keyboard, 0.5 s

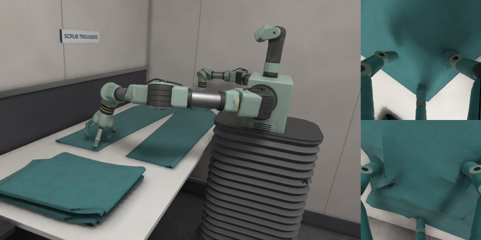R 181 485 1849, 0 100 0, -94 0 34, 137, tips 0 -75 146, 66 38 146, -67 39 146. L -336 474 1092, -32 94 11, 74 17 65, 80, tips 0 48 147, 41 -24 147, -42 -24 147. Base. Camera 1299, 3 31 95, 100 -8 0

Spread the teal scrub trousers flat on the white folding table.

R> r1 s1 x102 thumb 0 31 -3 index -37 -21 -7 middle 36 -21 -7 L> thumb 0 1 0 middle 0 -1 0
